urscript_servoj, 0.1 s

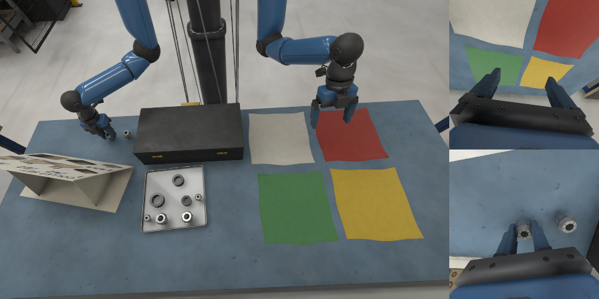R joints 51 -3 94 0 -91 -51, 290 -476 32, 0 0 -100, -1 100 0, 32. L joints 26 1 124 2 -104 -25, 446 382 228, 32 11 -94, -2 99 11, 94. Torso joints 837. Base. Camera 806 29 788, -46 0 -89, 8 100 -4
servoj([0.8918, -0.0573, 1.6460, 0.0014, -1.5892, -0.8978]) # right
rq_move(169) # right
servoj([0.4487, 0.0142, 2.1561, 0.0385, -1.8212, -0.4324]) # left
rq_move(0) # left
set_torso([0.837])
set_base([0.000, 0.000, 0.0000])

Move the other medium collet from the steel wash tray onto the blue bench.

servoj([0.8915, -0.0579, 1.6482, 0.0014, -1.5902, -0.8974]) # right
rq_move(112) # right
